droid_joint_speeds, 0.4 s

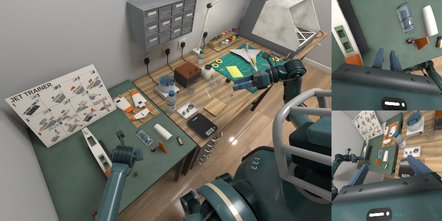R joints 54 42 -11 126 -94 90 38, 429 -145 1109, 48 70 -53, 56 -71 -43, 110. L joints 58 94 -58 123 -94 68 16, 398 386 904, 37 -10 -93, -26 -96 0, 19. Torso joints 311. Base. Camera 91 378 1582, 55 -28 -78, -42 -91 2

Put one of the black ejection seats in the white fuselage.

[0.00, 0.00, 0.00, 0.00, 0.00, 0.00, 0.00, 0.00, -0.09, -0.19, -0.05, 0.06, 0.03, -0.29, -0.50, 0.83, 0.000, 0.000, 0.000, 0.000]
